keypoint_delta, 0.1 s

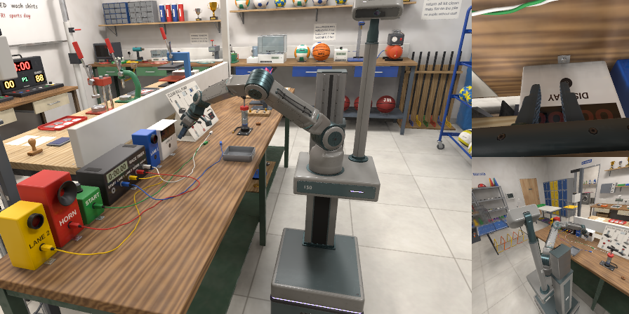R -291 520 1533, -54 82 15, -25 1 -97, 25. Base. Camera 618, -1 39 92, 100 4 0

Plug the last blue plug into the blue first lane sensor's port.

R504500501503500503500500504 B500500500
